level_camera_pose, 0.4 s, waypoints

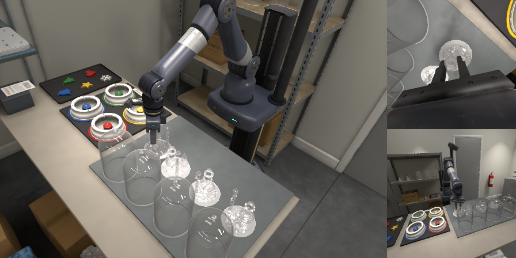R -93 683 730, -1 100 0, -13 0 99, 28. Base. Camera 763, 5 65 76, 100 -8 0
R477671433499600500487500599028 B500500500

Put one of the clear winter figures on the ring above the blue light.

R475662434499600500471499596000 B501500500
